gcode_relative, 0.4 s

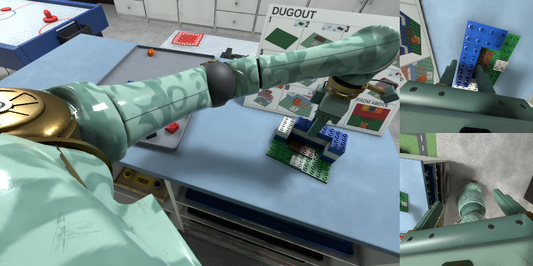R 339 -323 296, 0 0 -100, -63 -78 0, 110. L 641 106 64, 0 0 -100, -96 -28 0, 40. Base. Head 50 51. Camera 191 58 444, 41 48 -78, 76 -65 0

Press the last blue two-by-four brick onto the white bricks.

T2 G91 G1 X0.1 Y0.5 Z13.4
